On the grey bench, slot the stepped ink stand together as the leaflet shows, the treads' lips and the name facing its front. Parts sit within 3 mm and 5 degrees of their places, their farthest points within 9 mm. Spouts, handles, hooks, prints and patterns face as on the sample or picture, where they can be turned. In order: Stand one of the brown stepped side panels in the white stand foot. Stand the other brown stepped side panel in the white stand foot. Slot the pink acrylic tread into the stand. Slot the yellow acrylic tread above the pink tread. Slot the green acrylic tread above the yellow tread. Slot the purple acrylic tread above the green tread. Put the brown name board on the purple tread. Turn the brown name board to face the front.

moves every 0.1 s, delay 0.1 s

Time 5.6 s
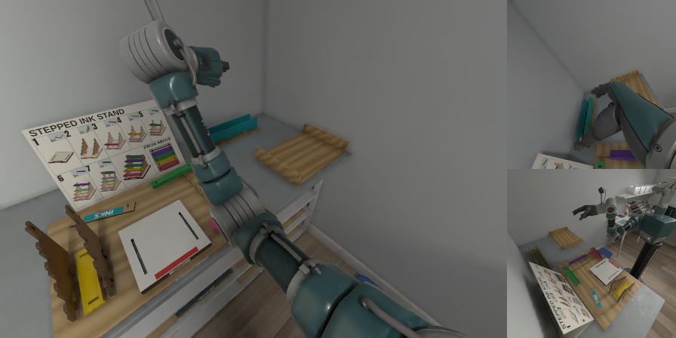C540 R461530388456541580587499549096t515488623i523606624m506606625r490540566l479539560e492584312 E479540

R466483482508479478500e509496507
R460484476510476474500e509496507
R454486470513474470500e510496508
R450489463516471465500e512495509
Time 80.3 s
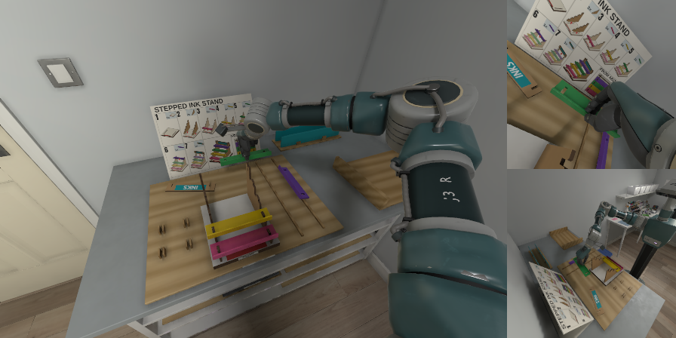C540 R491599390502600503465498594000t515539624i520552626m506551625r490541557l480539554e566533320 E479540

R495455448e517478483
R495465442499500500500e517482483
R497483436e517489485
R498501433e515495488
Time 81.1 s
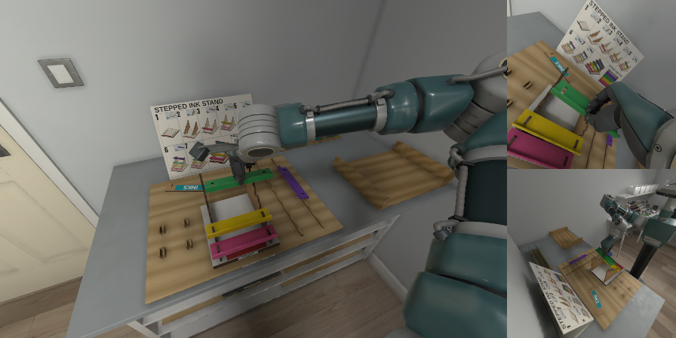C540 R488590343501600502466498594000t515539624i520552626m506551625r490541557l480539554e578522310 E479540

R496532475e492508509
R496524489499500500500
R497514497
hold
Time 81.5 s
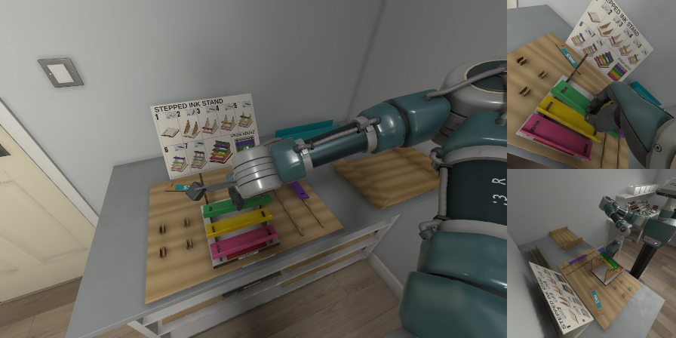C540 R487601334501600501466499594000t515539624i520552626m506551625r490541557l480539554e575525313 E479540

hold
hold
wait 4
R499499500
hold
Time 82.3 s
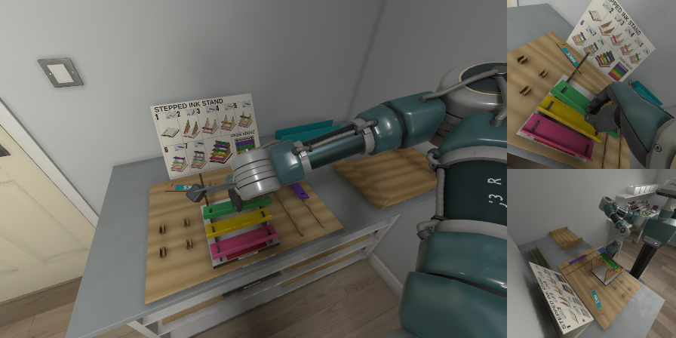C540 R487602335500600501466499594000t515539624i520552626m506551625r490541557l480539554e575526314 E479540

hold
hold
R499500500501498502500
R499500503502496505500
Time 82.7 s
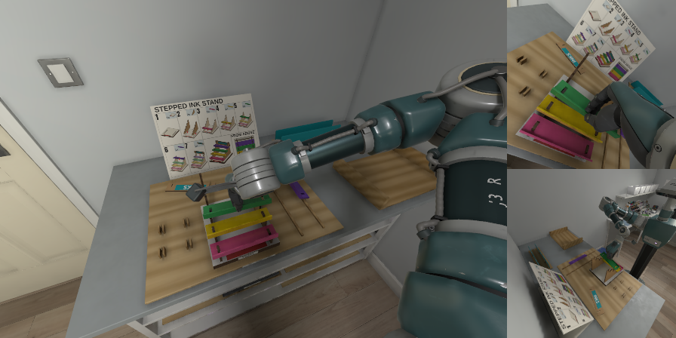C540 R487602335500600501466499594000t515539624i520552626m506551625r490541557l480539554e575526314 E479540

R498500506504495507500
R497500507504494508500e519518496
R496502507503495507500e517519497
R497504507502497505500e512519499
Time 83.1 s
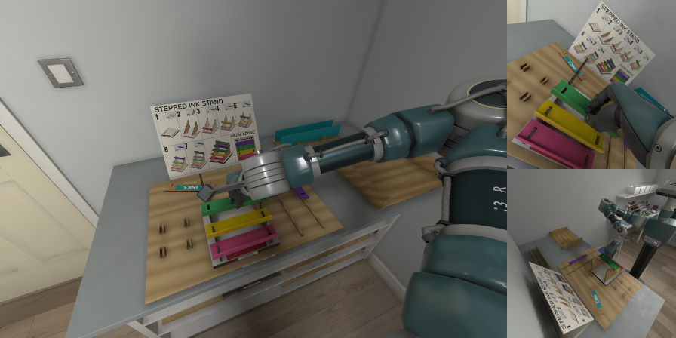C540 R486602338491599505459492591000t515539624i520552626m506551625r490541557l480539554e580531313 E479540

R498503504
R499501501501499501500
hold
hold
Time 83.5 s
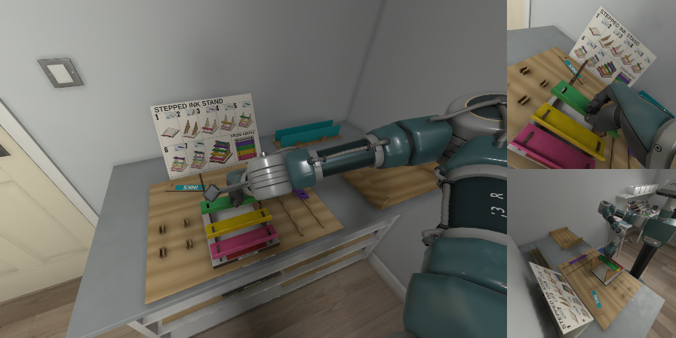C540 R485603340487599506458489590000t515539624i520552626m506551625r490541557l480539554e583535313 E479540

hold
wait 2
R500500498499500501500
R500502498498499502500
R501503498498499503500
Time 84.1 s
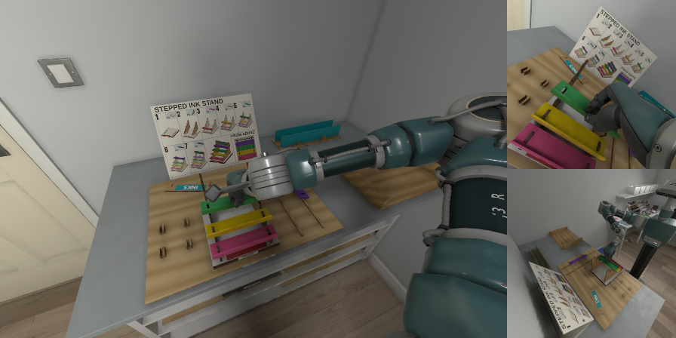C540 R485604339486599505458489590000t515539624i520552626m506551625r490541557l480539554e583536312 E479540

R501502499
R501501499
hold
R499501499500500499500
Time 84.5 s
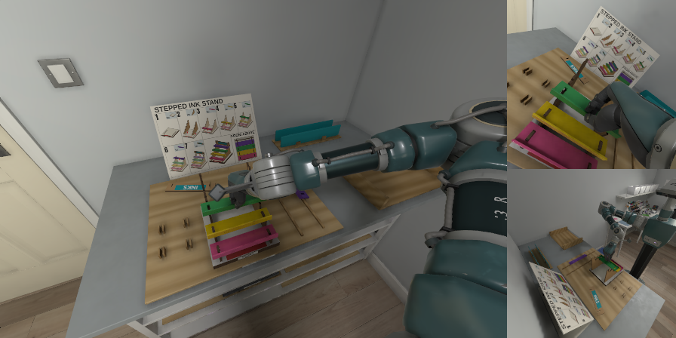C540 R486605339484599504457490590000t515539624i520552626m506551625r490541557l480539554e585537312 E479540

R498501499
R497501498501500499500
R497501498501500498500
R497501497501500497500
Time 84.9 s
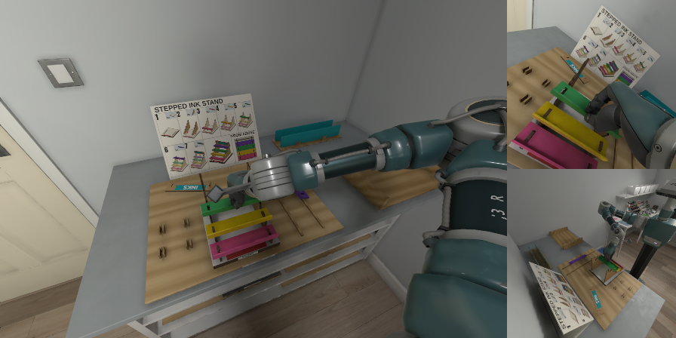C540 R485605339486599505457490590000t515539624i520552626m506551625r490541557l480539554e584537312 E479540

R497502498502500496500
R499501498
R501501499
hold
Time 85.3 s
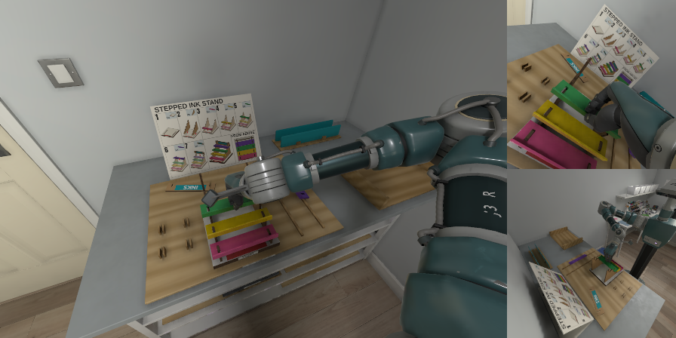C540 R485606339490599506456490589000t515539624i520552626m506551625r490541557l480539554e581536314 E479540

hold
R500500499500500499500
hold
hold
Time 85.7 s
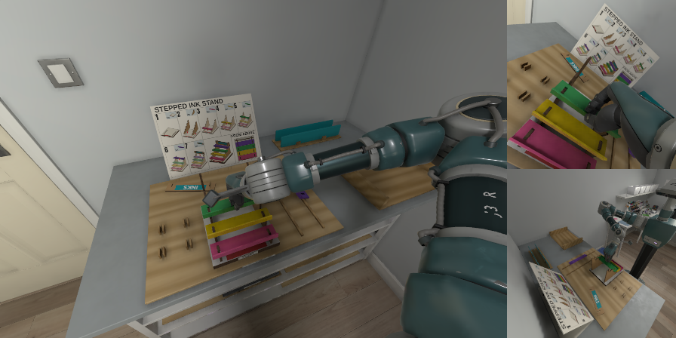C540 R485606339490599506456490589000t515539624i520552626m506551625r490541557l480539554e582536314 E479540

R499500499
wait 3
R499501500499501500500
R500503500497501500500
R500505500
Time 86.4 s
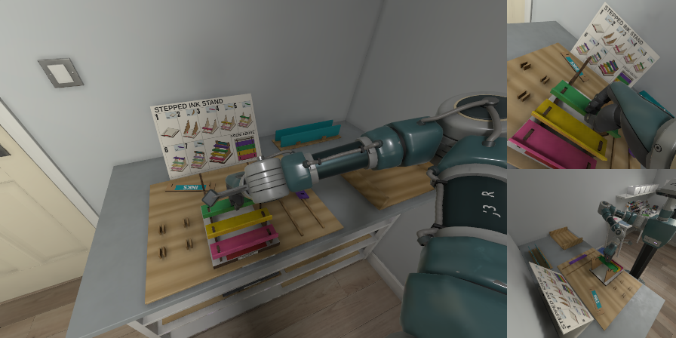C540 R485606340490599506457491590000t515539624i520552626m506551625r490541557l480539554e581536314 E479540

R501506499
R501507499
R500507499
R500507499
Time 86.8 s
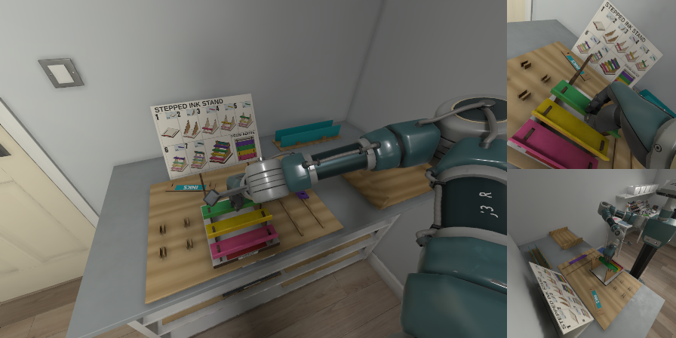C540 R485608340490599504457492590000t515539624i520552626m506551624r490541557l480539554e581537314 E479540

Rl499499501
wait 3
R502506499l501500500
R503507499
hold
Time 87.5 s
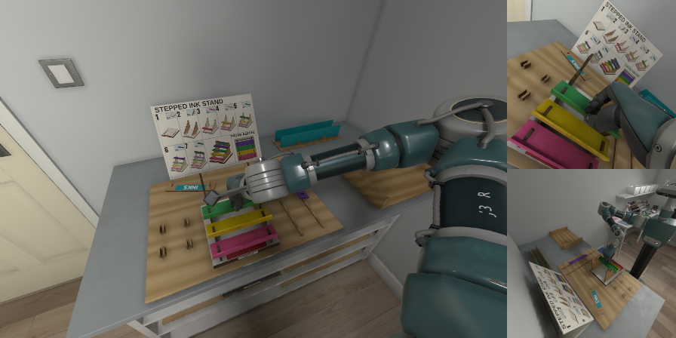C540 R485608340490599504457492590000t515539624i520552625m506551624r490542557l478538554e581537315 E479540

hold
hold
R501505499t502518493i499491496m499492496
R500503499t499500500i500499500m500499500
R499501499t500499500i500501500m500501500
